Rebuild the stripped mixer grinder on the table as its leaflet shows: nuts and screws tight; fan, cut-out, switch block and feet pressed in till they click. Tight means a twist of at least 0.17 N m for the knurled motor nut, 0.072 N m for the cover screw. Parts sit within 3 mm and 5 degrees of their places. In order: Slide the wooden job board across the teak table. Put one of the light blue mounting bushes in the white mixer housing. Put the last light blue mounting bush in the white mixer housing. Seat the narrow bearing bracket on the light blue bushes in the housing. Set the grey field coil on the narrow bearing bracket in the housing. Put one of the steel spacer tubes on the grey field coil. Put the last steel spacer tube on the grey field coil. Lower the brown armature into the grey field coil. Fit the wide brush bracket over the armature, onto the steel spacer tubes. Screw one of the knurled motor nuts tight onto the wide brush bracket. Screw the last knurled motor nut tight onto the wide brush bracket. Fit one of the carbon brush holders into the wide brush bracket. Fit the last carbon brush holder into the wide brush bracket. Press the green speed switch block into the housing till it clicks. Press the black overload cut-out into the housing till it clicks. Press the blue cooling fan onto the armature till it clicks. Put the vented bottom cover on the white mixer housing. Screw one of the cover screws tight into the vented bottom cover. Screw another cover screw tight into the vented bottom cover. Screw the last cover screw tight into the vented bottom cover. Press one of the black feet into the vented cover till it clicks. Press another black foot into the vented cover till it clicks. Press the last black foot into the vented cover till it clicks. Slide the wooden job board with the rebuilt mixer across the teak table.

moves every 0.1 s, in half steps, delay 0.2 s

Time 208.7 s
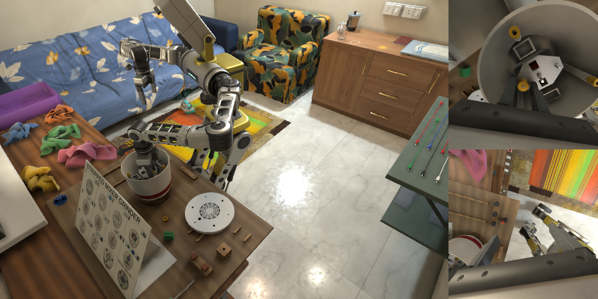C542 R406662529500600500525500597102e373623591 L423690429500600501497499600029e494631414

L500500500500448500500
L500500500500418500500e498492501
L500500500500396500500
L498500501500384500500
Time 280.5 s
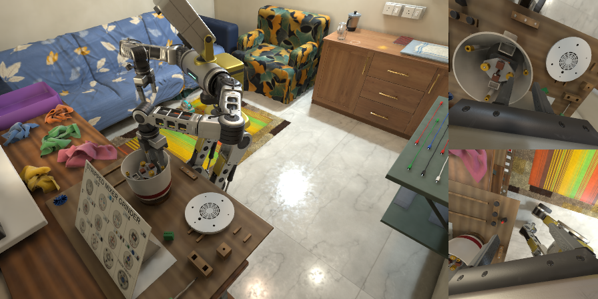C542 R406662529500600500525500597102e373623591 L435672426500600499581499441043e503625414

L570518418500466500500
L555532414500466500503
L530554416500468500500
L505570419499470498500e493504500
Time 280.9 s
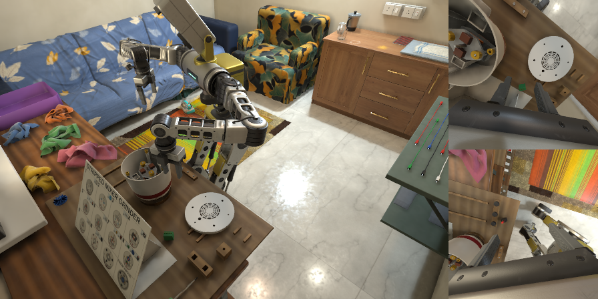C542 R406662529500600500525500597102e373623591 L452675407499600500594500465051e524629416

L482580428499474498500
L466584433498476501504
L461588440498478501500
L460586442498480501500
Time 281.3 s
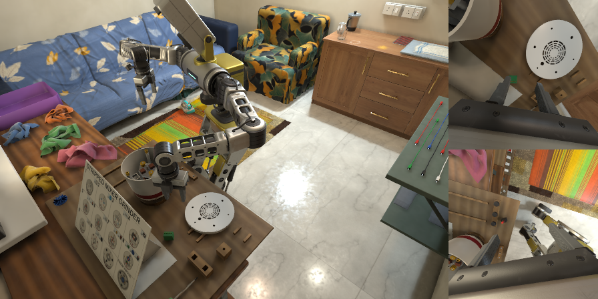C542 R406662529500600500525500597102e373623591 L451689393500600500598500482055e521630415

L463574450498482501500
L468562461498486501500
L479548476498492501500
L488536489
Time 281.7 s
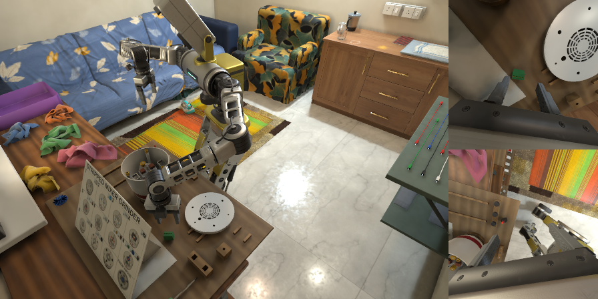C542 R406662529500600500525500597102e373623591 L444706381500600500600500497055e508634413

L496520498
hold
hold
hold
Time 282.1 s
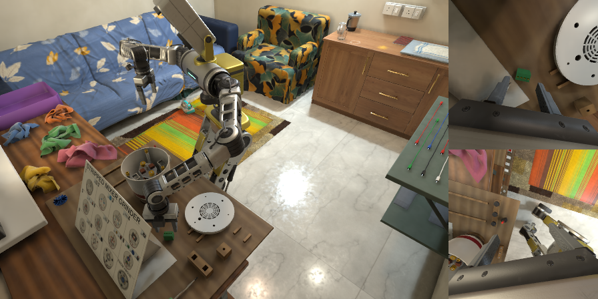C542 R406662529500600500525500597102e373623591 L442712378500600500600500499055e502637413

L497512499
L497522502502500499500
L497532502
L498534501
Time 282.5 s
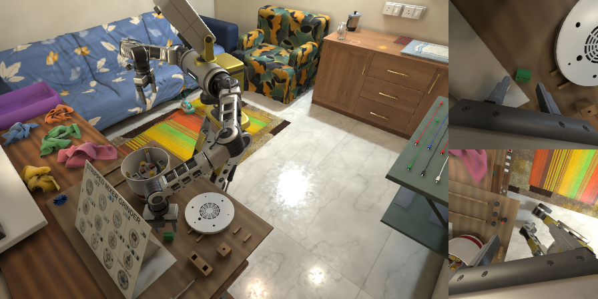C542 R406662529500600500525500597102e373623591 L442714379500600500600500499055e502638413

L500532500
L500524500
L500516500
L500510500
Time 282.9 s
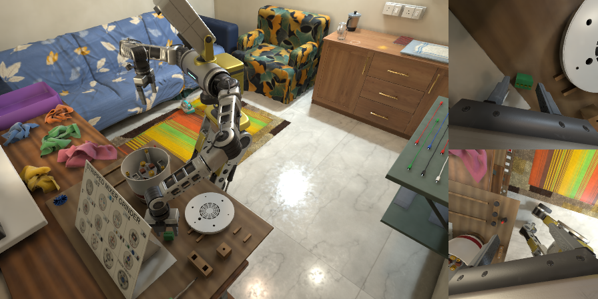C542 R406662529500600500525500597102e373623591 L442721379500600500600500499055e500641414

L500506500
hold
hold
hold
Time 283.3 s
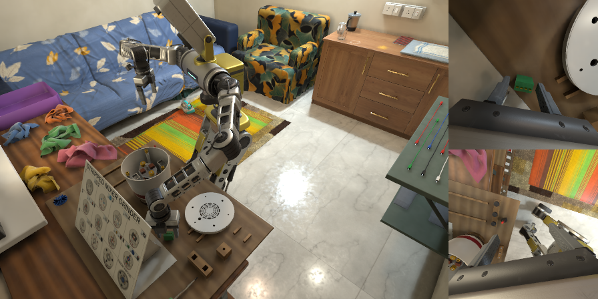C542 R406662529500600500525500597102e373623591 L442723379500600500600500499055e499642414

L501500502500500500460
L501500502500502500460
L502500499498502501466
hold
hold
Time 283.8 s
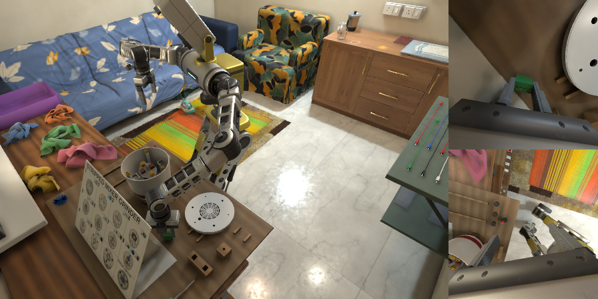C542 R406662529500600500525500597102e373623591 L442723379500600500600500499033e499642414

hold
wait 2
L500488500
L499474503
L501458516500504500500
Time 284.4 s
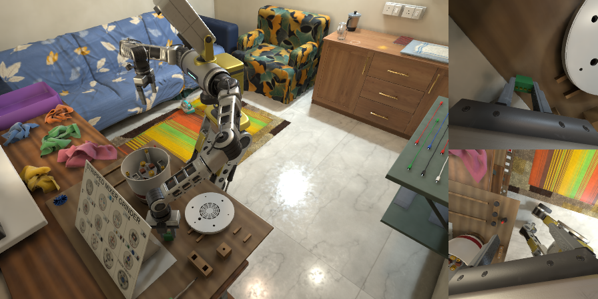C542 R406662529500600500525500597102e373623591 L442723379500600500600500498032e500642414

L501446533502510499500
L503430547502516499500e532466497
L503418554500520500500
L504412558500520500500
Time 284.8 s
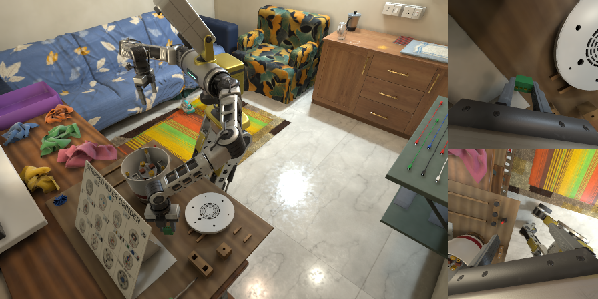C542 R406662529500600500525500597102e373623591 L442715382500600500600500495032e504638413

L502410559502520499500
L502410559502522499500
L502412559502522499500
L501414562502522499500
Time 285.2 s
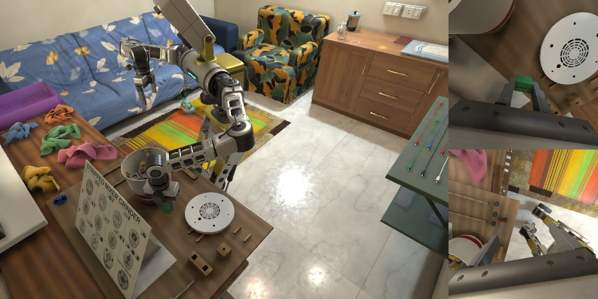C542 R406662529500600500525500597102e373623591 L443696394500600499598500480032e512632414

L499418566502522499500
L498426574502524499500
L494436584502528499500
L489456593500532500500e483478500
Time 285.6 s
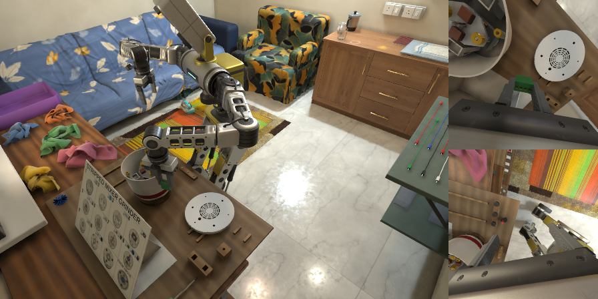C542 R406662529500600500525500597102e373623591 L443678407500600499594500465032e515628414

L483476602500532500500
L475494602502532499500
L467508598502534499500
L451528584503534501500
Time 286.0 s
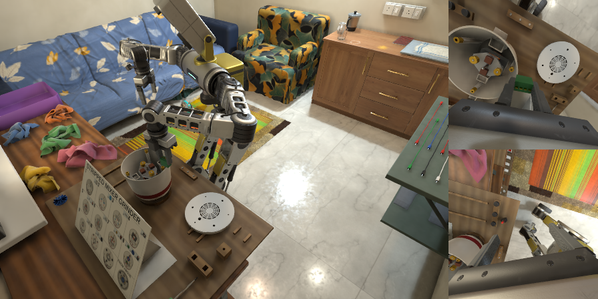C542 R406662529500600500525500597102e373623591 L441668427500600499584500445032e511624414

L444544567503530501500
L459558540500518500500
L481562515500508500500e480514499
L497552502501502502500
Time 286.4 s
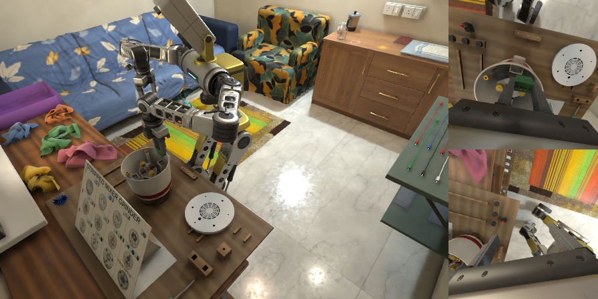C542 R406662529500600500525500597102e373623591 L432673445500600500568500427032e497623414

L499536498
L500520500
hold
hold
